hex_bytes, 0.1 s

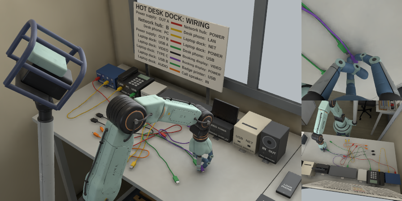R 128 1161 1154, 1 100 1, 75 0 -67, 23, tips 0 29 102, 5 15 145, -15 3 150. Base. Camera 1179, -4 58 81, 100 7 0

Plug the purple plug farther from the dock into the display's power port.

800800800800800800F208008008008767F2842800800800800800800
